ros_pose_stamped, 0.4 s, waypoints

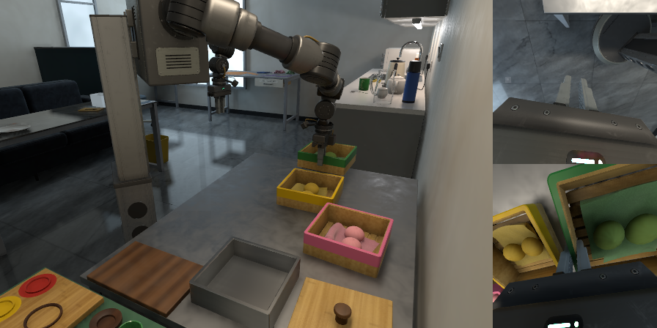R 570 -154 94, -1 -1 -100, 81 58 -1, 9. L 329 330 222, -1 0 -100, -90 -44 1, 16. Base. Camera -142 -1082 548, 36 85 -38, 92 -40 -1
right_pose: {position: {x: 0.5704, y: -0.1536, z: 0.0936}, orientation: {x: -0.456, y: -0.890, z: 0.007, w: 0.002}}
right_gripper: {position: 0.0088}
left_pose: {position: {x: 0.3293, y: 0.3298, z: 0.2216}, orientation: {x: 0.847, y: -0.531, z: -0.002, w: 0.003}}
left_gripper: {position: 0.0164}
base: {forward: 0.0000, left: 0.0000, turn_left: 0.000}

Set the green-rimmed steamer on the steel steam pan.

right_pose: {position: {x: 0.5673, y: -0.1562, z: 0.1412}, orientation: {x: -0.456, y: -0.890, z: 0.002, w: 0.000}}
right_gripper: {position: 0.0000}
left_pose: {position: {x: 0.3288, y: 0.3299, z: 0.2216}, orientation: {x: 0.848, y: -0.531, z: -0.002, w: 0.003}}
base: {forward: 0.0000, left: -0.0002, turn_left: 0.000}
